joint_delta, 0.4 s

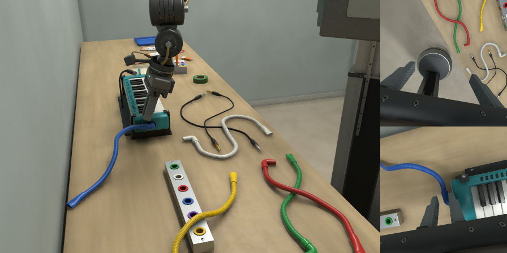R joints 89 59 -105 92 -71 -20 167, 547 -518 95, 23 -25 -94, -70 -71 1, 21. L joints 131 -6 -107 91 -67 41 -171, 455 -42 364, 0 0 -100, 0 -100 0, 110. Torso joints 756. Camera 1294 89 512, -76 -48 -43, -52 85 -2

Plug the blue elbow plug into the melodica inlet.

R522502510527459503526500 L500501500501500499501500
